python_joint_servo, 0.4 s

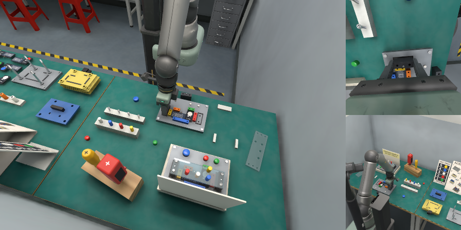R joints 81 30 -6 120 6 30 -91, 68 -434 862, 0 0 -100, 1 100 0, 51. Torso joints 521. Base. Camera 184 -849 1440, -11 55 -83, 97 26 4
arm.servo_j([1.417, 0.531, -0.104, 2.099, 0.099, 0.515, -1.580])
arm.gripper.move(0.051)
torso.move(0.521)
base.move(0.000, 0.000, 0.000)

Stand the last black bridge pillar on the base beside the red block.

arm.servo_j([1.416, 0.525, -0.105, 2.099, 0.098, 0.522, -1.578])
arm.gripper.move(0.066)
